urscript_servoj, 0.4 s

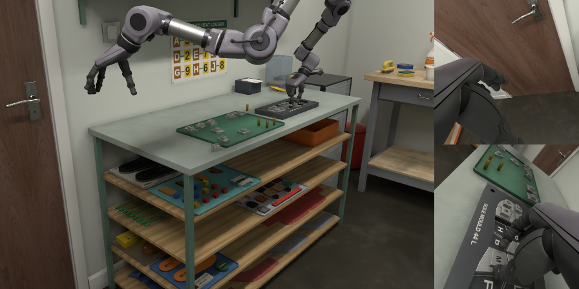R joints -40 52 65 134 -48 -123, 83 -530 898, 3 5 -100, 69 72 5, 15, tips 15 25 124, 22 65 125, 5 45 63, -12 43 56, -28 40 52. L joints 22 23 85 23 -70 -2, 592 425 1133, 0 0 -100, -100 0 0, 96, tips 15 12 123, 26 -105 124, 5 -106 125, -16 -106 122, -40 -102 103. Torso joints 727. Base. Camera 73 1468 1389, 19 -92 -35, -98 -20 1
servoj([-0.6950, 0.9068, 1.1285, 2.3432, -0.8339, -2.1463]) # right
rq_move(216) # right
set_thumb([0.015, 0.025, 0.124]) # right
set_index([0.022, 0.065, 0.125]) # right
set_middle([0.005, 0.045, 0.063]) # right
set_ring([-0.012, 0.043, 0.056]) # right
set_little([-0.028, 0.040, 0.052]) # right
servoj([0.3837, 0.3928, 1.4779, 0.4045, -1.2232, -0.0378]) # left
rq_move(0) # left
set_thumb([0.015, 0.012, 0.123]) # left
set_index([0.026, -0.105, 0.124]) # left
set_middle([0.005, -0.106, 0.125]) # left
set_ring([-0.016, -0.106, 0.122]) # left
set_little([-0.040, -0.102, 0.103]) # left
set_torso([0.727])
set_base([0.000, 0.000, 0.0000])

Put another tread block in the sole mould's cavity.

servoj([-0.8302, 1.0102, 1.4427, 2.3449, -0.6148, -1.9736]) # right
rq_move(217) # right
set_thumb([0.015, 0.026, 0.124]) # right
set_index([0.022, 0.066, 0.125]) # right
set_middle([0.005, 0.044, 0.073]) # right
set_ring([-0.012, 0.040, 0.065]) # right
set_little([-0.027, 0.038, 0.058]) # right
servoj([0.3840, 0.3939, 1.4779, 0.4048, -1.2234, -0.0381]) # left
set_base([0.000, 0.000, 0.0001])
